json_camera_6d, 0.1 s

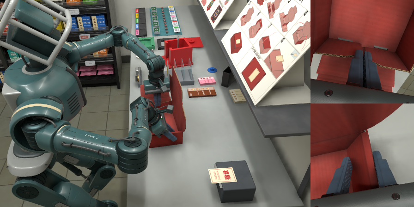R 70 128 1188, 61 56 56, 15 61 -77, 35. L 11 -2 1324, 4 78 62, -99 13 -9, 2. Base. Camera 889, -4 -78 -62
{"right": {"position": [0.070, 0.128, 1.188], "rotation": [0.777, -0.559, -0.289, 0.154, 0.614, -0.774], "gripper": 0.035}, "left": {"position": [0.011, -0.002, 1.324], "rotation": [0.153, 0.613, -0.775, -0.987, 0.127, -0.094], "gripper": 0.002}, "base": [0.000, 0.000, 0.000]}

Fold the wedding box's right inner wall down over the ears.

{"right": {"position": [0.072, 0.136, 1.192], "rotation": [0.762, -0.572, -0.303, 0.154, 0.615, -0.773], "gripper": 0.028}, "left": {"position": [0.012, 0.007, 1.334], "rotation": [0.156, 0.616, -0.772, -0.987, 0.122, -0.102], "gripper": 0.008}, "base": [0.000, 0.000, 0.000]}
